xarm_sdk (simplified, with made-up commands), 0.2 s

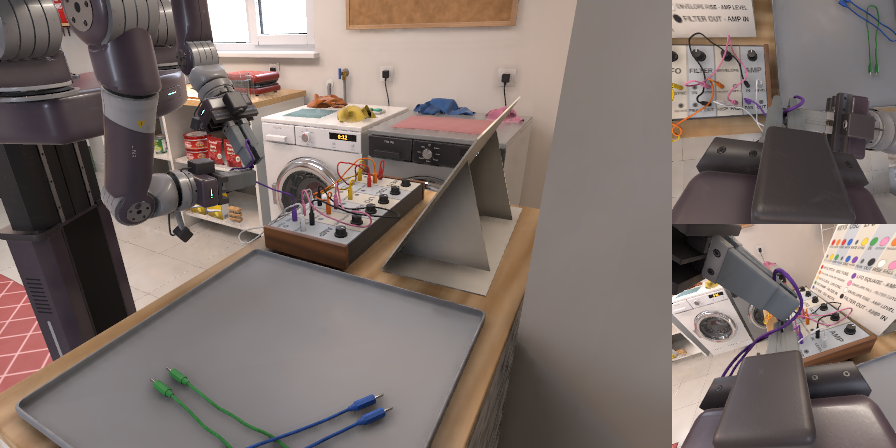R 354 -69 1023, 56 82 -10, 82 -57 -1, 2. L 365 -64 1062, 53 -37 -76, -56 -83 1, 10. Base. Camera 655 -825 1286, -16 89 -42, 99 16 -3
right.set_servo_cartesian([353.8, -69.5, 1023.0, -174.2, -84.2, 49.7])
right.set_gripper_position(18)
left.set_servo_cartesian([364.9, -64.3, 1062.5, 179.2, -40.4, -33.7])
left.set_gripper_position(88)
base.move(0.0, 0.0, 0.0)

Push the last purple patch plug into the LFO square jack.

right.set_servo_cartesian([353.9, -69.7, 1022.9, -174.6, -84.0, 50.1])
right.set_gripper_position(136)
left.set_servo_cartesian([365.2, -64.0, 1062.2, 179.4, -40.3, -33.8])
left.set_gripper_position(2)
base.move(0.0, 0.1, 0.0)
